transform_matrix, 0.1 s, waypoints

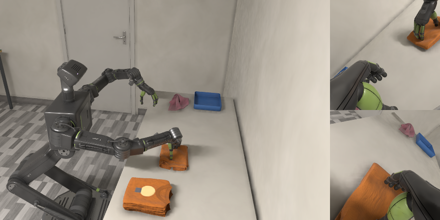R 607 -7 808, 1 0 -100, 5 100 0, 90, tips 15 -6 124, 21 99 125, 5 99 125, -13 99 122, -27 98 105. L 438 299 974, 1 -1 -100, -98 20 -1, 69, tips 15 -5 125, 21 -89 126, 4 -89 126, -12 -90 122, -28 -91 108. Base. Camera 564 -1379 1827, -1 88 -47, 100 3 4
right matrix: -0.999 0.045 0.007 0.607 0.045 0.999 0.001 -0.007 -0.007 0.001 -1.000 0.808; gripper: 0.090; thumb: 0.015 -0.006 0.124; index: 0.021 0.099 0.125; middle: 0.005 0.099 0.125; ring: -0.013 0.099 0.122; little: -0.027 0.098 0.105
left matrix: -0.200 -0.980 0.007 0.438 -0.980 0.200 -0.009 0.299 0.007 -0.009 -1.000 0.974; gripper: 0.069; thumb: 0.015 -0.005 0.125; index: 0.021 -0.089 0.126; middle: 0.004 -0.089 0.126; ring: -0.012 -0.090 0.122; little: -0.028 -0.091 0.108
base: 0.000 0.000 0.000

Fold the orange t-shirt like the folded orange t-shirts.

right matrix: -0.999 0.045 0.007 0.607 0.045 0.999 -0.001 -0.007 -0.007 -0.001 -1.000 0.806; middle: 0.004 0.099 0.125; ring: -0.013 0.100 0.122; little: -0.028 0.100 0.105
left matrix: -0.212 -0.977 0.005 0.439 -0.977 0.212 -0.007 0.300 0.006 -0.006 -1.000 0.973; gripper: 0.070; little: -0.028 -0.092 0.108
